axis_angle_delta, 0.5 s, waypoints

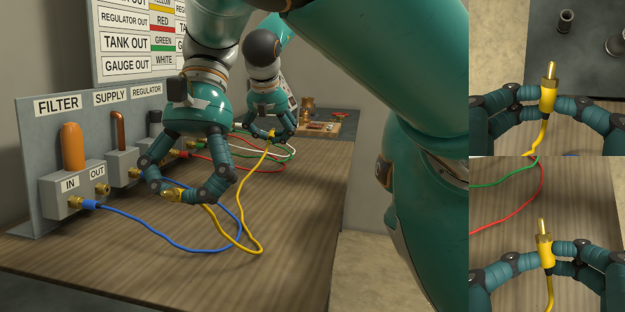R 407 -146 130, 0 -49 -87, -100 0 0, 8, tips 0 -14 129, 12 12 130, -12 11 130. L 401 328 151, -1 49 -87, 100 1 -1, 8, tips 0 14 128, 12 -12 130, -12 -10 129. Base. Camera 203 708 325, 31 -91 -26, -94 -33 1

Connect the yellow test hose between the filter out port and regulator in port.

right position: 6.4 1.3 2.5; rotation: 0.22 -0.12 0.97 26.1; gripper: 0.0; thumb: 0.0 1.6 -1.0; index: 0.0 -1.4 -0.7; middle: 0.0 -1.3 -0.7
left position: 7.4 -6.5 1.4; rotation: -0.04 0.24 -0.97 30.5; gripper: 0.0; thumb: 0.0 -1.9 -1.3; index: 0.0 1.9 -1.1; middle: 0.0 1.7 -1.0
base: 0.0 0.0 0.0
